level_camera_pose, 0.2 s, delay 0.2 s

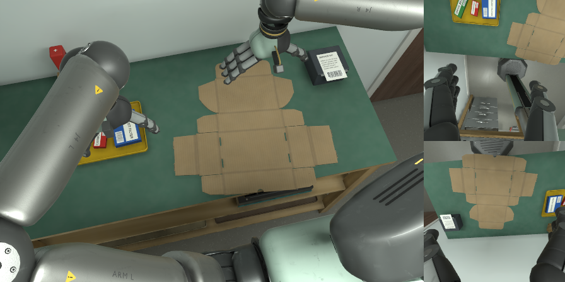R 132 782 554, 0 100 0, -98 0 -22, 126, tips 0 -102 125, 23 101 129, 0 101 129, -23 101 129. L -197 720 338, 0 100 0, 98 0 22, 126, tips 0 76 145, 23 -74 147, 0 -74 147, -23 -74 147. Base. Camera 2004, 0 91 41, 100 0 0
R533696388500600500402500478126t500500500i500500500m500500500r500500500 L451680334500600500598500522126t500500500i500500500m500500500r500500500 B500500500

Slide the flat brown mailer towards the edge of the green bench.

R533696389500600500402500478126i500501499m500501499r500501499 L449680335501600501596498528126
